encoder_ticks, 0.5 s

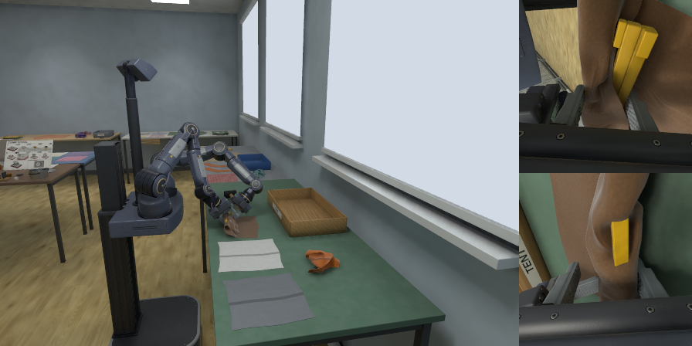R joints -59 73 -49 133 -19 -43 -34, 430 -84 41, 61 15 -78, -78 -1 -62, 63. L joints -3 80 23 61 -7 85 -53, 420 -48 43, -72 -29 -63, 66 1 -75, 49. Torso joints 594. Base. Camera 312 -1622 688, 17 95 -25, 99 -17 0
1377,2874,1489,3567,1831,1556,1660,63,2010,2962,2307,2742,1964,3010,1445,49,594,0,0,2048

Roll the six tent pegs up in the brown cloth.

1380,2886,1495,3573,1842,1539,1658,44,2011,2962,2308,2741,1964,3011,1444,43,594,0,0,2048
